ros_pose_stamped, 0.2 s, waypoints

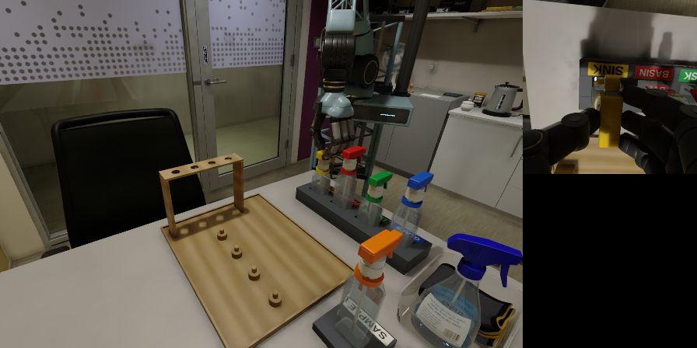R 529 -40 191, 4 4 -100, 57 82 5, 18, tips 0 -21 174, 30 21 177, 0 21 177, -30 20 177. Base. Camera 1329 19 508, -84 -29 -47, -33 94 2
pose: {position: {x: 0.5292, y: -0.0396, z: 0.1913}, orientation: {x: 0.298, y: 0.954, z: 0.023, w: 0.014}}
gripper: {position: 0.0181}
thumb: {thumb_x: 0.0000, thumb_y: -0.0209, thumb_z: 0.1744}
index: {index_x: 0.0303, index_y: 0.0207, index_z: 0.1770}
middle: {middle_x: 0.0000, middle_y: 0.0206, middle_z: 0.1770}
ring: {ring_x: -0.0303, ring_y: 0.0203, ring_z: 0.1772}
base: {forward: 0.0000, left: 0.0000, turn_left: 0.000}

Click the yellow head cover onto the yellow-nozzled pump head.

pose: {position: {x: 0.5292, y: -0.0395, z: 0.1802}, orientation: {x: 0.298, y: 0.954, z: 0.023, w: 0.014}}
gripper: {position: 0.0029}
thumb: {thumb_x: 0.0000, thumb_y: 0.0056, thumb_z: 0.1625}
index: {index_x: 0.0303, index_y: 0.0052, index_z: 0.1714}
middle: {middle_x: 0.0000, middle_y: 0.0046, middle_z: 0.1711}
ring: {ring_x: -0.0303, ring_y: 0.0043, ring_z: 0.1713}
